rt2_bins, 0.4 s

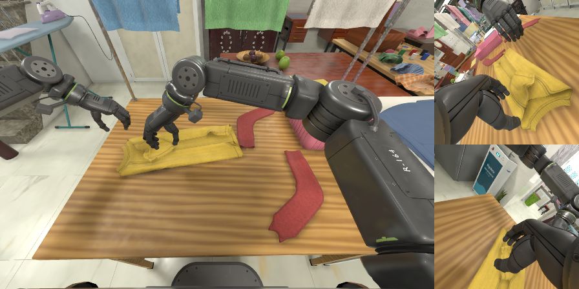R 425 144 922, 0 0 -100, -20 98 0, 36, tips 13 15 104, 18 63 105, 4 64 105, -11 64 102, -23 66 92. L 524 336 892, 0 0 -100, -21 98 0, 46, tips 13 -10 105, 17 -68 106, 4 -68 105, -10 -69 102, -23 -71 91. Base. Head 0 48. Camera 133 2 1246, 67 0 -75, 0 -100 0

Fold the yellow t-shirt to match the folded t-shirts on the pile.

0 128 148 125 128 128 128 120 128 126 128 128 131 128 129 130 128 128 130 128 128 130 128 134 127 127 128 128 128 139 128 124 128 128 130 128 128 130 128 128 129 128 128 130 128 128 128 128 128 128
